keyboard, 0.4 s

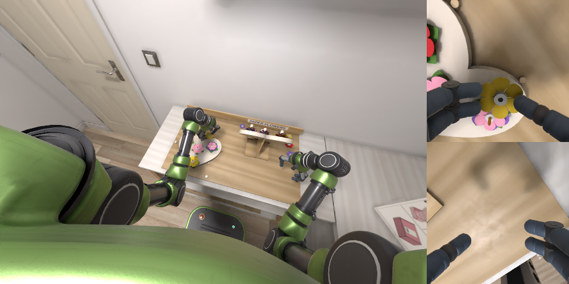R 374 699 247, 0 100 0, 63 0 -77, 62, tips 0 -40 139, 12 39 140, -12 39 140. L -28 735 481, 0 100 0, 89 0 46, 33, tips 0 26 129, 12 -25 131, -12 -25 130. Base. Camera 811, 0 86 51, 100 0 0

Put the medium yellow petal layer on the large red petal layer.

R> x1 L> a78 r4 s28 q5 x3
